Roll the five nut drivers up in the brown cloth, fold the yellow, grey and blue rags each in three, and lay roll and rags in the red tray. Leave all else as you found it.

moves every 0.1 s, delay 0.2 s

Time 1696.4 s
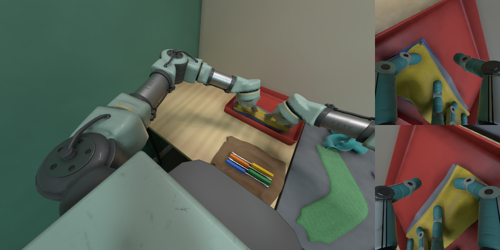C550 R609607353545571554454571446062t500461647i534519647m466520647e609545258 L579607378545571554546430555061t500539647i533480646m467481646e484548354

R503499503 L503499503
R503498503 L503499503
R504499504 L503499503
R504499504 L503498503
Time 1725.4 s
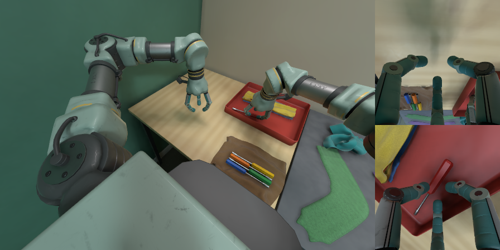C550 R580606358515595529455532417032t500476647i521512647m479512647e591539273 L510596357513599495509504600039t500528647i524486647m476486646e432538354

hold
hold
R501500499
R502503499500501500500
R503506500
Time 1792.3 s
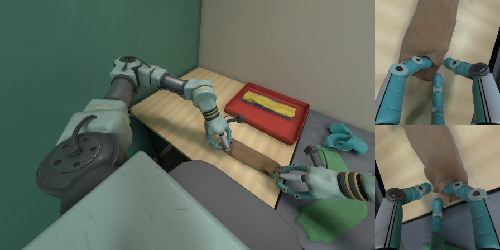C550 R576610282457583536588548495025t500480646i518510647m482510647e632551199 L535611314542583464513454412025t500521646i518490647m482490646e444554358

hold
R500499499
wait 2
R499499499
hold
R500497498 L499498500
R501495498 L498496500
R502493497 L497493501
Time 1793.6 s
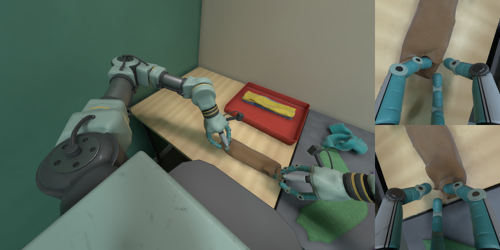C550 R577608281457583536588548495024t500480646i517510647m482510647e632550197 L534609315542583464513455412024t500521646i517490646m483490646e443553357

R504490496 L495490503
R504491495 L495491503
R503491496 L495491502
R503491496 L495491502
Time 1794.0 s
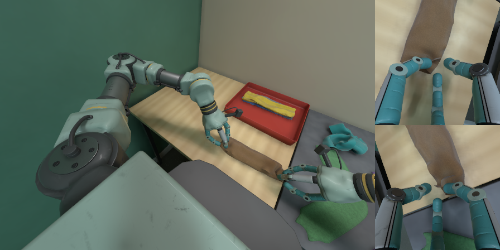C550 R579605280457583536588548495024t500480646i517510647m482510647e632549195 L533606316542583464513455412024t500521646i517490646m483490646e440551357

R503491497 L496491502
R503493497 L496493502
R502495497 L497495501
L498497501
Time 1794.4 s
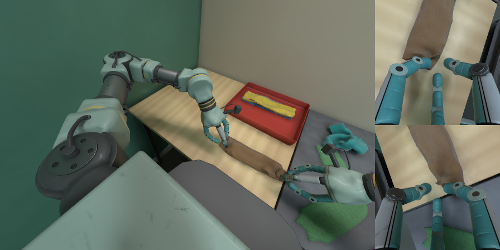C550 R580602279457583536588548495024t500480646i517510647m482510647e632547193 L531603317543583464513455412024t500521646i517490646m483490646e438550357

hold
hold
hold
R499498501500501501500t500496500i504502500m496502499e500496502 L501498499499498500500t500504500i504497500m496498500
R498497502500502502500t500487500i511506500m489506499e500496503 L503496498497497500500t500513500i512493500m488493500
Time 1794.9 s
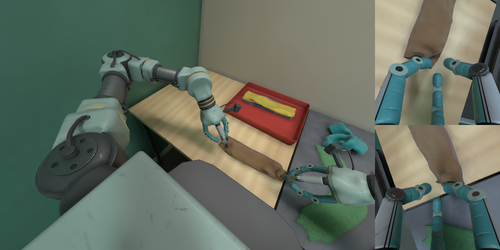C550 R581601278457583536588548495024t500480646i517510647m482510647e632547192 L531602318542583463513454412024t500521646i517490646m483490646e438549357

R498495504499503504500t500480501i518510500m482510500e500499505 L505495498496495500500t500521500i518489500m482489500
R497495504499504505500t500475500i523513500m477513500 L506495498495494500500t500525500i523487500m477487500
R497495504499504505500t500478500i521512500m479512500 L506496498495494500500t500526500i524486500m476486500
R497496504499505505500 L506495498494494500500t500520500i519489500m481489500
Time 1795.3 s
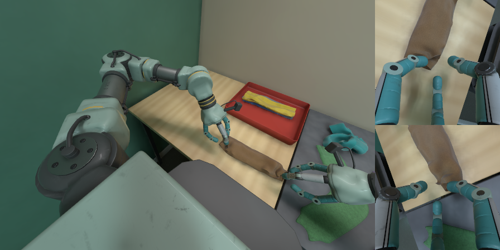C550 R580600279456582537587550493045t500468647i526515647m474515646e632545192 L532601318544582463516452414046t500532647i527485647m474485646e438549357

R498495505499504505500m493504500 L506494498495494500500
R497495505499504505500 L506494498495494500500
R497495504499504505500 L506495498495494500500t500501500m498499500
R497496504499504505500 L506496498494494499500
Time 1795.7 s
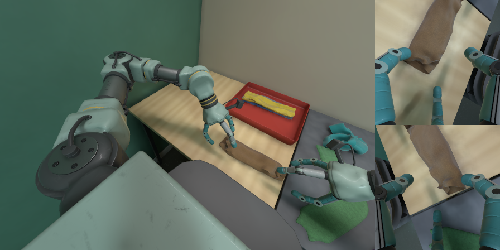C550 R580599281453579538583555488090t500447647i546527647m454526647e632547193 L534599317546579461523446419101t500559647i550471647m450471647e439550357

R497496504499505505500 L506495498495494499500
R497495504499504505500 L506495498495494500500
R497495504500504505500 L506495498495494500500
R498495504500504505500 L507495498494494500500
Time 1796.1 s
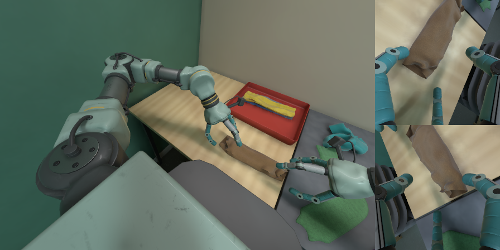C550 R579598283449577539578560483091t500446647i547527647m453527647e632548194 L537598317550576459528441424104t500560647i552470647m448470647e439552357

R498497504499505505500 L507496498494494500500
R498498505499504505500 L507496497494494500500
R497499505498504505500 L506498497495494500500
R497499505499503505500 L507499497495494500500
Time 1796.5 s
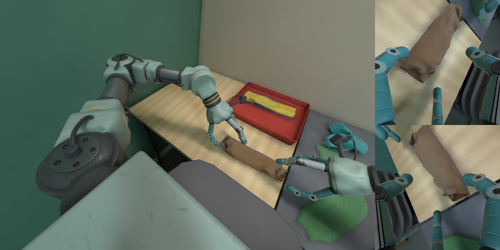C550 R578596285447574542573565478091t500446647i547527647m453527647e632549194 L539597316553574458534436431104t500560647i552470647m448470647e440553357

R497500504498503505500 L507500497495494501500
R497501504499503505500 L507501497494494501500
R497501504498503504500 L507501497494495501500
R497501504499503504500 L506501496495495501500
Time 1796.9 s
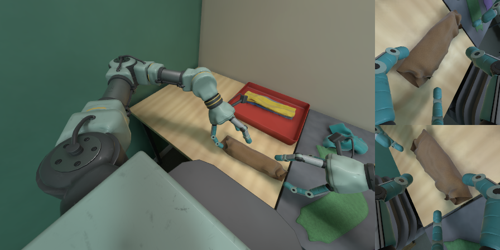C550 R577597287444571542568569474091t500446647i547527647m453527647e632550195 L542596315555571457539432438104t500560647i552470647m448470647e441554357

R497500504498503504500 L506500496495495501500
R497501504498504505500 L507500496495495500500
R497501504498504505500 L507500496494495500500e505501501
R497501504499503504500 L507500496495494501500e505502501
